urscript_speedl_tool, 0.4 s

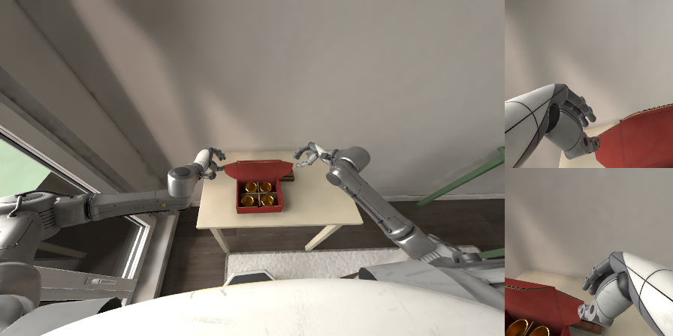R 202 571 475, -57 81 8, 4 -8 100, 26, tips 15 30 134, 25 71 136, 7 72 135, -11 43 71. L -132 566 458, 44 82 37, 15 34 -93, 26, tips 15 -29 134, 26 -71 136, 7 -72 135, -11 -43 71. Base. Head -6 53. Camera 800, 0 80 60, 100 0 0

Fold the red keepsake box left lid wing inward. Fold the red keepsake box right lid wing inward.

speedl(in_tool([0.001, 0.000, 0.000, 0.00, 0.00, 0.00]), a=5) # right
rq_move(192) # right
set_thumb([0.000, 0.000, 0.000]) # right
set_index([0.000, 0.000, 0.000]) # right
set_middle([0.000, 0.000, 0.000]) # right
set_ring([0.000, 0.000, 0.000]) # right
speedl(in_tool([-0.029, -0.013, 0.002, -0.50, 0.23, -0.18]), a=5) # left
rq_move(191) # left
set_thumb([0.000, 0.000, 0.000]) # left
set_index([0.000, 0.000, 0.000]) # left
set_middle([0.000, 0.000, 0.000]) # left
set_ring([0.000, 0.000, 0.000]) # left
set_base([0.000, 0.000, 0.000])
set_head([0.00, 0.00])
